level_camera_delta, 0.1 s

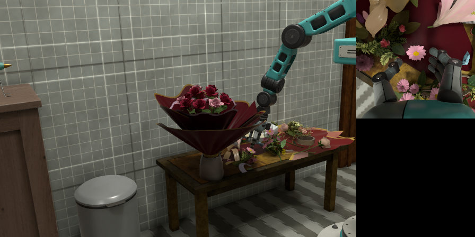R 328 551 1555, -26 96 9, 27 -2 96, 52, tips 0 -34 122, 19 32 123, 0 33 123, -19 32 123. Camera 604, -1 25 97, 100 6 0

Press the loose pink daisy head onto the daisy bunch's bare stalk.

R497512501500500500501t500500500i500501500m500500500r500501500
